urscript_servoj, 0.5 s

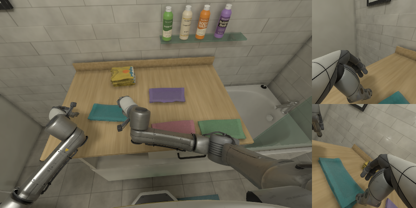R joints 32 13 -67 96 -16 -59 64, 579 130 977, 33 19 -92, 83 40 38, 45, tips 14 21 134, 25 81 136, 7 82 135, -11 82 132. L joints 1 37 -25 114 -19 -76 118, 578 398 995, 60 -11 -79, -34 -93 -12, 40, tips 14 -23 134, 25 -78 135, 7 -78 135, -11 -79 132. Torso joints 897. Base. Head -5 52. Camera 129 -4 1594, 61 -5 -79, -8 -100 0
servoj([0.5593, 0.2189, -1.1723, 1.6832, -0.2803, -1.0247, 1.1181]) # right
rq_move(146) # right
set_thumb([0.014, 0.021, 0.134]) # right
set_index([0.025, 0.081, 0.136]) # right
set_middle([0.007, 0.082, 0.135]) # right
set_ring([-0.011, 0.082, 0.132]) # right
servoj([0.0092, 0.6379, -0.4296, 1.9892, -0.3392, -1.3223, 2.0626]) # left
rq_move(158) # left
set_thumb([0.014, -0.023, 0.134]) # left
set_index([0.025, -0.078, 0.135]) # left
set_middle([0.007, -0.078, 0.135]) # left
set_ring([-0.011, -0.079, 0.132]) # left
set_torso([0.897])
set_base([0.000, 0.000, 0.0000])
set_head([-0.0849, 0.9076])

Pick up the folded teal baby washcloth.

servoj([0.8276, 0.2666, -1.2369, 1.6163, 0.2437, -0.8918, 0.8354]) # right
rq_move(134) # right
set_thumb([0.014, 0.018, 0.134]) # right
set_index([0.025, 0.083, 0.136]) # right
set_middle([0.007, 0.083, 0.135]) # right
set_ring([-0.011, 0.083, 0.132]) # right
servoj([-0.0062, 0.7966, -0.4958, 2.1013, -0.3056, -1.3181, 1.8798]) # left
set_thumb([0.014, -0.022, 0.134]) # left
set_base([0.000, 0.000, -0.0002])
